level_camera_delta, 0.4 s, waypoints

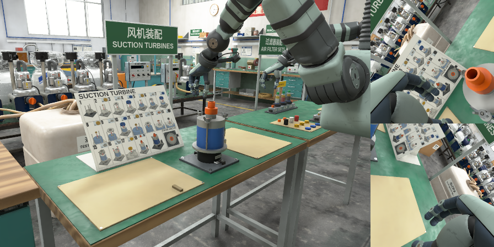R 403 157 1291, 0 100 0, -95 0 30, 35, tips 13 15 105, 20 62 106, 5 63 106, -8 34 55. L 55 144 949, 0 100 0, 56 0 -83, 38, tips 12 -14 105, 20 -64 106, 5 -65 105, -8 -34 55. Base. Camera 416, 0 26 97, 100 -1 0

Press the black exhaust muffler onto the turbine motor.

R500500500500500500501t500500500i500500500m500499500r500500499 L466490456500506500501t500500500i500499500m500499500r500500500 B500500500
